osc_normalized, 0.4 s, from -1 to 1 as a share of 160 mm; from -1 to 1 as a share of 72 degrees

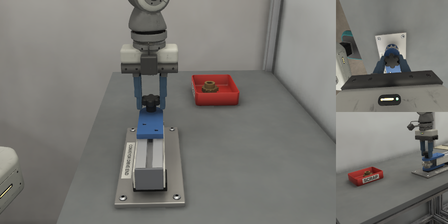R 460 251 101, 0 0 -100, 98 21 0, 37. Camera 627 -390 397, -18 88 -43, 98 20 -1

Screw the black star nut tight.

[-0.002, -0.002, -0.002, 0.000, 0.000, -0.679, 0.12]
